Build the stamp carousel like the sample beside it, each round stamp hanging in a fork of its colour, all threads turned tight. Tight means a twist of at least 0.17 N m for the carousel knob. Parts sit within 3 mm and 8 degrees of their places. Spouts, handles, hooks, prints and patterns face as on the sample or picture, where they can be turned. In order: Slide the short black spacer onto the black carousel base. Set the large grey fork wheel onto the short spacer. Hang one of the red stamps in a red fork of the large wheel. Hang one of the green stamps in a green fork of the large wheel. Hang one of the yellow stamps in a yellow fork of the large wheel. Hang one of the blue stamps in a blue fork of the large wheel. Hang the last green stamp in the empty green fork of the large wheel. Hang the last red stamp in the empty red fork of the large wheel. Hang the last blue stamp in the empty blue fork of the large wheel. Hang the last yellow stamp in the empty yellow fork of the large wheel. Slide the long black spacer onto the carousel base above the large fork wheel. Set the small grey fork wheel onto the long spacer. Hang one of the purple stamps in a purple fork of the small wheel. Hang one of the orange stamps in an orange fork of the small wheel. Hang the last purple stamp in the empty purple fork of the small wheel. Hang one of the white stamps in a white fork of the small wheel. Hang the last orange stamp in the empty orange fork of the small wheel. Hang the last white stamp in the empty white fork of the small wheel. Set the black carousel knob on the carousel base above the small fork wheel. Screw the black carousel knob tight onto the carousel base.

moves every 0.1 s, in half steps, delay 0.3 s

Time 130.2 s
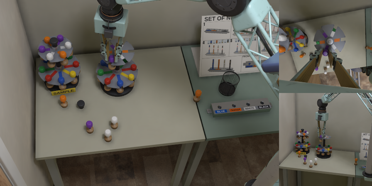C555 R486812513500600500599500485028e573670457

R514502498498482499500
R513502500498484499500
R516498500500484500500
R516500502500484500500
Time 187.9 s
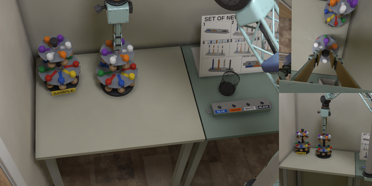C555 R491804526500600500493500600034e577669462

R500504497498588499500
R501504496500588500500
R501504496500588500500
R502504497497588500500
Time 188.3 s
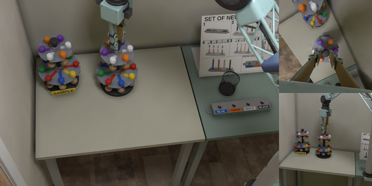C555 R491804527500600500560500580034e577669463

R500502497497588500500
R500502497497588500500
R501502496500588500500
R500502497499588502500
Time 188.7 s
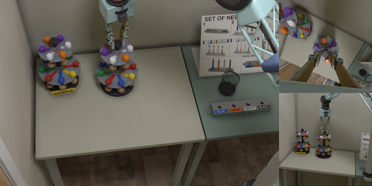C555 R491804527500600500596500530034e577669463

R500502497497588500500
R500502497497588500500
R500502497500588500500
R500502497500588500500
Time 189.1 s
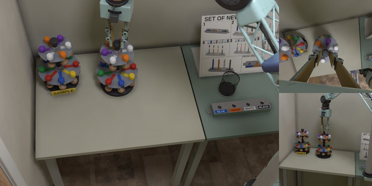C555 R491804527500600500595500468034e577669463

R500502497500588500500
R500502497499588502500
R500502497499588502500
R500502497499588502500
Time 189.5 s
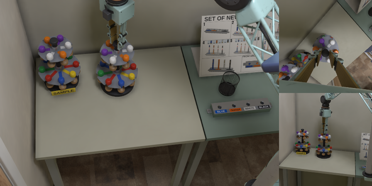C555 R491804527500600501557500418034e577669462

R500502497500588500500
R500502497498586499500
R500502497497570500500
R500502497499550502500
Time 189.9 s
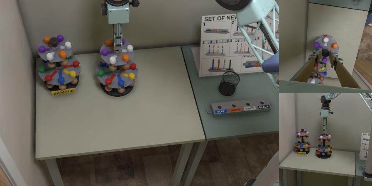C555 R491804526500600501506501400034e577669462

R500502497500528500500
hold
hold
hold
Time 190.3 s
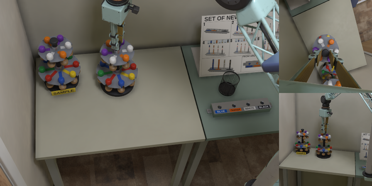C555 R491804526500600501462500408034e577669462

R498502499499500502510
R498502499499500502509
hold
hold
R500498500500492500500
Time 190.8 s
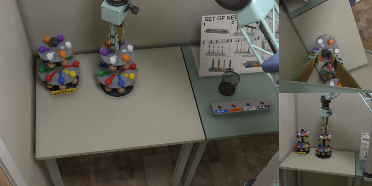C555 R491804526500600500460500409039e577669463

R502498501500478500500
R500498503500458500500
R500500503500434500500
R500500500501420498500
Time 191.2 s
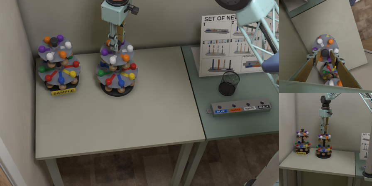C555 R491804526499600500463500407044e577669463

R501500498501414498500
R498498499500414500500
R500500500500414500500
R500502500500414500500
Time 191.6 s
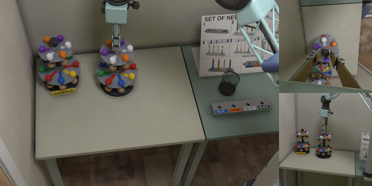C555 R491804527500600500510500401044e577669463

R500500500500414500500
R500500500500414500500
R500500500500416500500
R500500500500416500500
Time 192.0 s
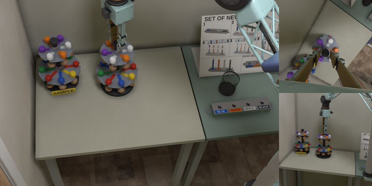C555 R491804526500600500567500426044e577669463

R500500500500414500500
R500500500500414500500
R500500500500414500500
R500500500500414500500
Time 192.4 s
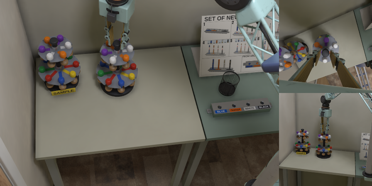C555 R491804526500600500598500478044e577669463

R500500500500414500500
R500500500500414500500
R500500500500414500500
R500500500500416500500
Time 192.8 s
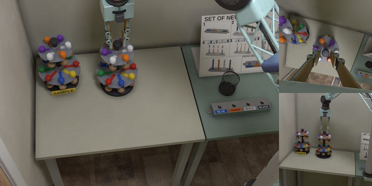C555 R491804526500600500595500532043e577670463

R500500500500416500500
R500500500500414500500
R500500500500414500500
R500500500502416501500
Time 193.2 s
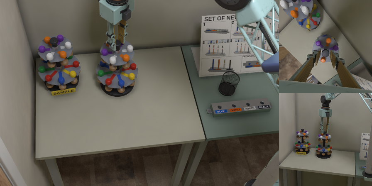C555 R491804526500600500552500585044e577670463

R500500500502416501500
R500500500500414500500
R500500500500414500500
R500502500500414500500
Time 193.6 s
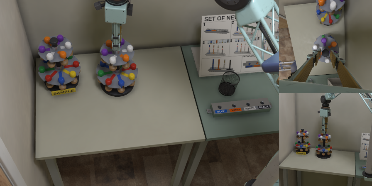C555 R491804526500600500500500600044e577670463

R500500500500414500500
R500500500500414500500
R500500500500414500500
R500498500500416500500
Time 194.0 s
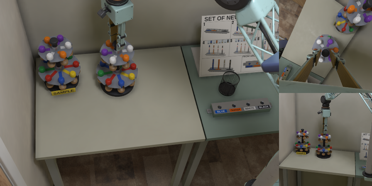C555 R491804526500600500442500581044e577670463

R500500500500414500500
R500500500500414500500
R500500500502414501500
R500500500502414501500
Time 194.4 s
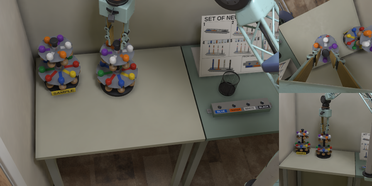C555 R491804526500600500405500532044e577670463

R500500500500416500500
R500500500500424500500
R500500500500440500500
R500500500500462500500
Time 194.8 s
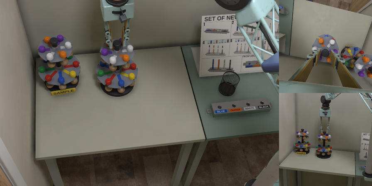C555 R491804526500600500407500463044e577669463

R500500500500484500500
hold
hold
R500500500500502500490
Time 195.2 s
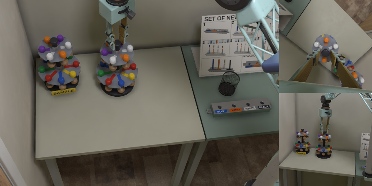C555 R491804526500600500426500432044e577669463

hold
R500500500500500500500
R500500500500500500497
hold
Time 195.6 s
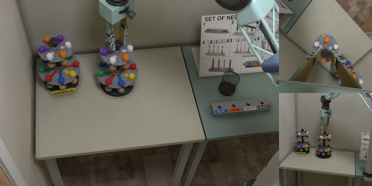C555 R491804526500600500427500431043e577669463

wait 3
R500500500500516500500
R500500500500534500500
R500500500500558500500
R500500500500574500500
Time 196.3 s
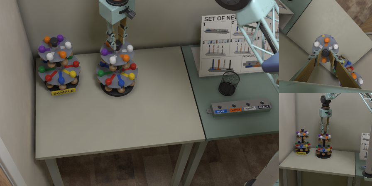C555 R491804526500600500427500432034e577669463

R500500500500584500500
R500500500500586500500
R500500500500586500500
R500500500500586500500
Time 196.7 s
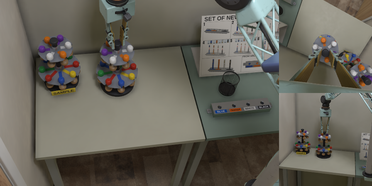C555 R491804526500600500407500463034e577669463

R500500500500586500500
R500500500500586500500
R500500500500586500500
R500500500500586500500
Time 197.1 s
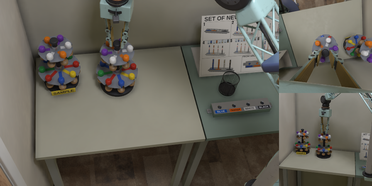C555 R491804526500600500403500524034e577669462

R500500500500586500500
R500500500499586502500
R500500500499586502500
R500500500500584500500
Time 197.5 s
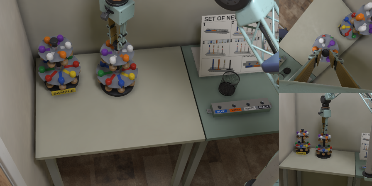C555 R491804526500600501435500576034e577669462

R500500500498586499500
R500500500498586499500
R500498500500586500500
R500498500500586500500
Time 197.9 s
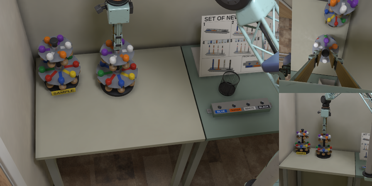C555 R491804526500600500492500600034e577669463

R500498500500586500500
R500498500500586500500
R500498500500586500500
R500498500499586502500
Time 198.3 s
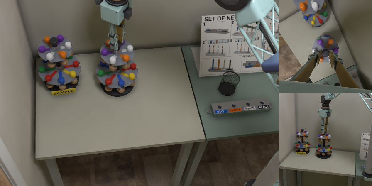C555 R491804527500600500552500586034e577670463

R500498500500584500500
R500498500500584500500
R498498499500586500500
R500498500499586502500
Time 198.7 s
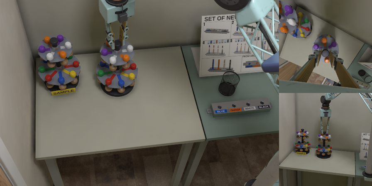C555 R491804527500600500595500532034e577670463

R500498500500586500500
R500498500500586500500
R498498499500586500500
R498498499499586502500
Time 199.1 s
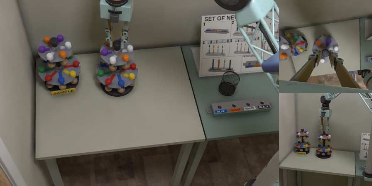C555 R491804527500600500596500472034e577670463

R498498499500586500500
R500498500500586500500
R498498499500586500500
R500498500499586502500
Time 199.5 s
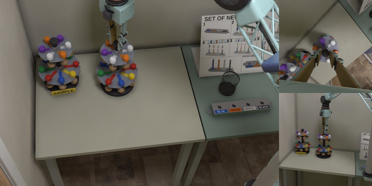C555 R491804527500600500567500426034e577670463

R498498499500586500500
R500498500500582500500
R498498499500566500500
R500498500500546503500
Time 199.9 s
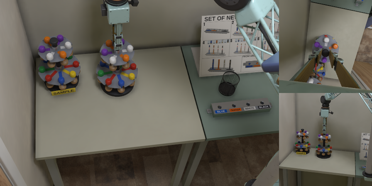C555 R491804527500600500503500400034e577670463

R498498499502524501500
R500498500500508500500
hold
hold
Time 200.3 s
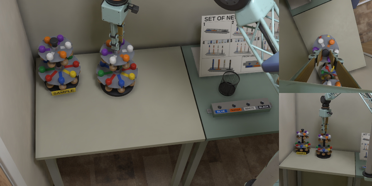C555 R491804526500600500461500408034e577669463

hold
hold
R498498499500500500509
hold
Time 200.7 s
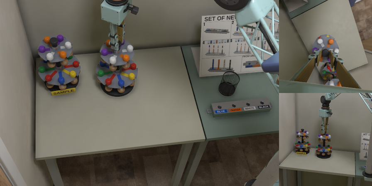C555 R491804526500600500460500408034e577670463

hold
R500498500
R502500501499492502500
R502502501499476502500
R502502501500454500500
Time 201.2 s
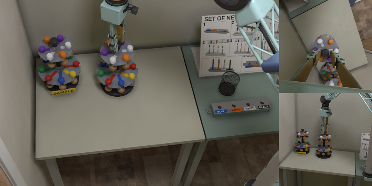C555 R491804526500600500460500408044e577670463

R498502499500434500500
R498502499500420500500
R500500500500414500500
R500500500500414500500
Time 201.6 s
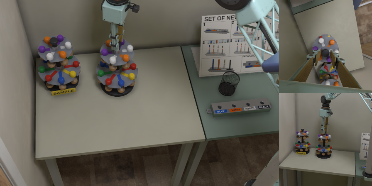C555 R491804527500600500482500402044e577670463

R500500500500416500500
R500500500502414501500
R500500500500414500500
R501498498500414500500
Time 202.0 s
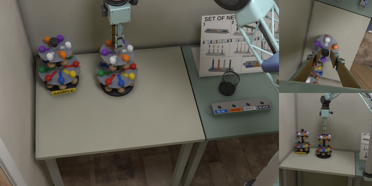C555 R491804526500600500542500409044e577670463

R500500500500416500500
R500500500500416500500
R500500500500414500500
R500502500500414500500
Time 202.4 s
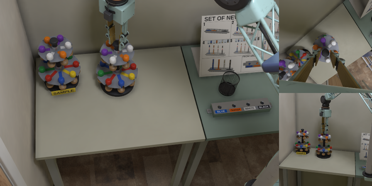C555 R491804526500600500587500451044e577670463

R502500501500414500500
R500500500500414500500
R500500500500414500500
R500500500500414500500
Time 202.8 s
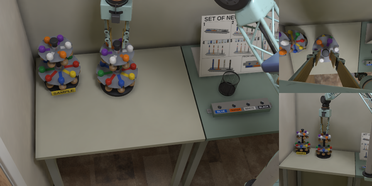C555 R491804526500600500599500511044e577670463

R500500500500414500500
R500500500500414500500
R500500500500416500500
R500500500500414500500
